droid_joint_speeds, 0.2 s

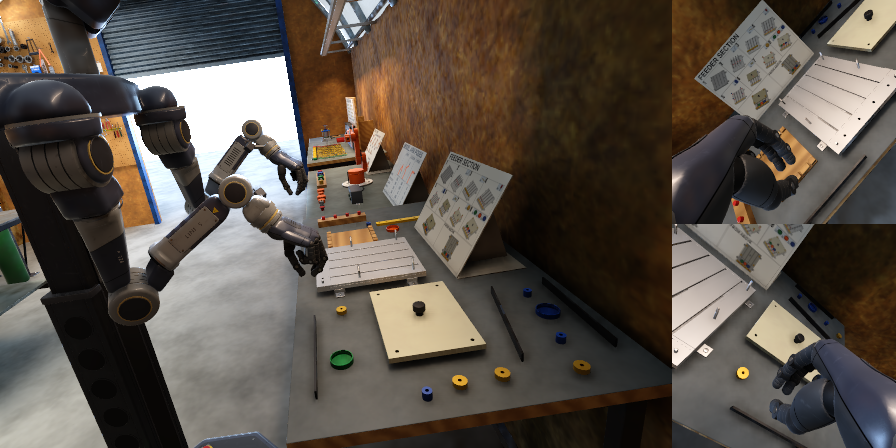R joints -90 15 67 117 -25 -85 12, 418 -67 150, 1 0 -100, 100 1 1, 12, tips 15 33 124, 23 59 125, 6 60 125, -10 40 66, -21 39 59. L joints 88 34 -47 113 56 -101 -28, 374 392 226, 0 0 -100, -96 28 0, 12, tips 15 -33 124, 23 -59 125, 6 -59 125, -10 -40 66, -21 -39 59. Torso joints 714. Base. Camera 494 -846 519, 0 94 -33, 99 -5 -14

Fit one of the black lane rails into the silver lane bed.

[-0.63, -1.11, 0.15, -0.27, 0.56, 0.39, 1.07, 0.86, 0.000, -0.009, 0.002, 0.002, 0.008, -0.001, 0.000, 0.006, 0.001, 0.000, 0.000, 0.000, -0.001, 0.000, 0.005, -0.07, -0.55, -0.36, -0.03, -0.51, 0.35, -0.26, 0.91, 0.000, 0.000, 0.000, 0.000, 0.000, 0.000, 0.000, 0.000, 0.000, 0.000, 0.000, 0.000, 0.000, 0.000, 0.000, 0.000, 0.000, 0.000, 0.00]
